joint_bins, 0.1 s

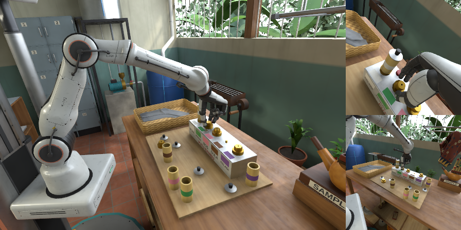R joints -17 23 93 22 42 -59, 667 282 133, -4 4 -100, 71 70 0, 39, tips 21 36 176, 34 97 178, 9 97 178, -14 57 94, -30 55 84. Torso joints 434. Base. Camera 518 -566 568, -3 91 -42, 100 0 -7

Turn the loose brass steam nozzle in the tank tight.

131 136 117 128 149 98 73 128 128 128 128 128 128 128 128 128 128 128 128 128 128 128 128 128 128 128
